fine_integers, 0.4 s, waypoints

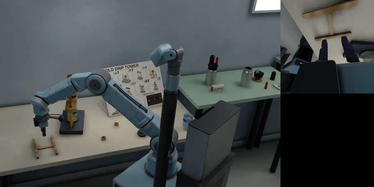R 613 274 104, 0 -1 -100, 90 -44 1, 34. Base. Camera -627 1089 1159, 54 -69 -49, -76 -64 6
61332,27418,10400,26595,16584,10,3373,0,0,0

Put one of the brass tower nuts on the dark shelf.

61422,27445,1435,26784,16271,61,3373,-11,-11,0
